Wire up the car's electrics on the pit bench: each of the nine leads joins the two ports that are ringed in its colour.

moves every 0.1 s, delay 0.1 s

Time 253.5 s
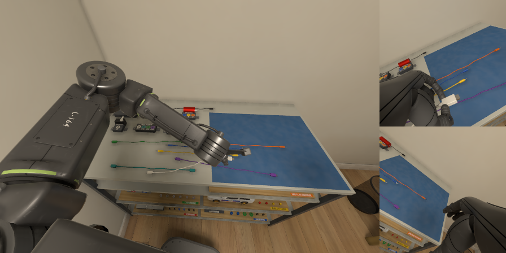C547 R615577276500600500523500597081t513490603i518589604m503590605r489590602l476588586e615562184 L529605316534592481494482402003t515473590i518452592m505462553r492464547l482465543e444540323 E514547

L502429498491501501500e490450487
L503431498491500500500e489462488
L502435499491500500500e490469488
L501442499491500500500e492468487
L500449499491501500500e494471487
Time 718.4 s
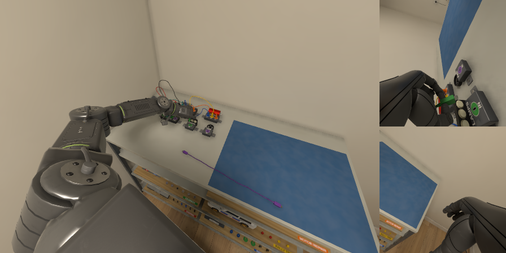C546 R624577226500600500559500581081t513490603i518589604m503590605r489590602l476588586e588563142 L498633398529578556405514529000t515471590i517455592m505462553r491464547l482465543e421577328 E537546

L504494507517515505500
L504496507516514504500
L502507506514511503500
L502518504510508502500e512512501
L500525502506505502500
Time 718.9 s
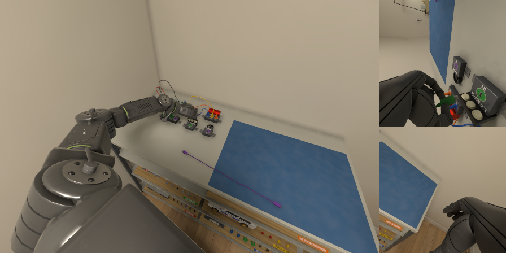C546 R624577226500600500559500581081t513490603i518589604m503590605r489590602l476588586e588563142 L500635402535568565412501547000t515471590i517455592m505462553r491464547l482465543e424580328 E537546

L500525500503502501500
L499517499
hold
L499502499
hold
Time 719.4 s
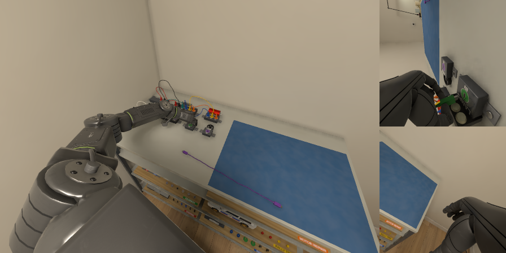C546 R624577226500600500559500581081t513490603i518589604m503590605r489590602l476588586e588563142 L500641402535567566412500548000t515471590i517455592m505462553r491464547l482465543e427584328 E537546

hold
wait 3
L500503501498500497500t502494498i500505497
L499507502497500494500
L499509501497500494500t502495498
L498508500t501495498i501504498
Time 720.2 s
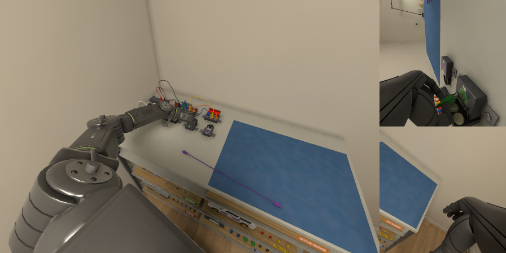C546 R624577226500600500559500581081t513490603i518589604m503590605r489590602l476588586e588563142 L500643402539567564412505548000t516471591i516455592m505462553r491464547l482465543e429587327 E537546

hold
L499502499i500504498m500500501l500500501
L501501498t500496498r500501501
L502501497
L503501498
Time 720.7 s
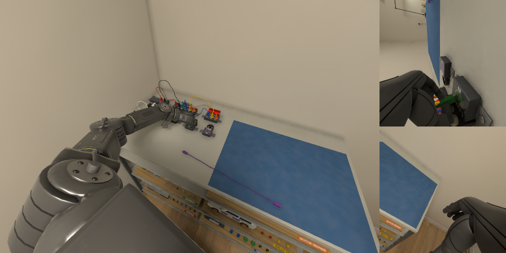C546 R624577226500600500559500581081t513490603i518589604m503590605r489590602l476588586e588563142 L500644402539567563412506548000t516471590i516455592m505462554r491465548l482465544e430588327 E537546

L503501498t501494498
L501501500t501493497i501506497r500499499
L499500501i501507496m500500499l500500499
L498501501t502492496
L497502500t502491496i502508495
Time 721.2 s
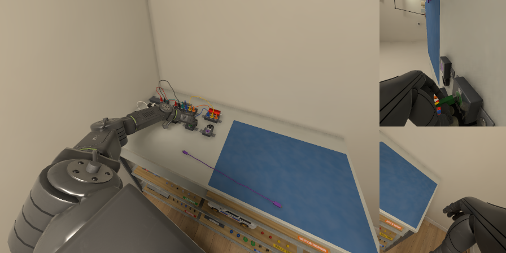C546 R624577226500600500559500581081t513490603i518589604m503590605r489590602l476588586e588563142 L500644402539567563412506548000t515471590i516455592m505462553r491464547l481465543e430588327 E537546

L496502498
L496501495
L496502494i499509494
L496501494t501493497i498508495
L496500495t502492496i498509494
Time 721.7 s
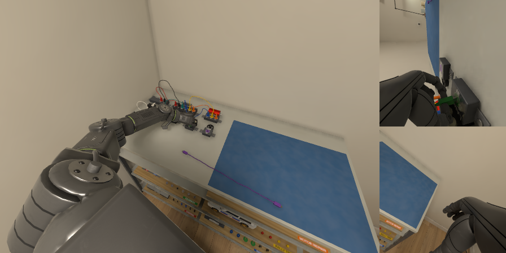C546 R624577226500600500559500581081t513490603i518589604m503590605r489590602l476588586e588563142 L499645401539567563412506548000t515471590i519455592m505462553r491464547l481465543e428588326 E537546

L496500496
L497500496t503493497i501507496
L497500495t502493497i501506497
Li501507496
Lt502491496
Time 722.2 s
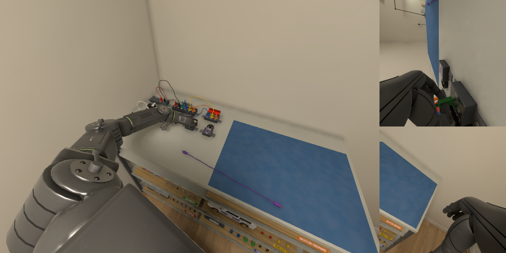C546 R624577226500600500559500581081t513490603i518589604m503590605r489590602l476588586e588563142 L498645399539567563412506548000t515471590i516455592m505462553r491464547l481465543e426588326 E537546

Lt500491496i502509495
hold
hold
L501494502502500503500
L503490505503500506500
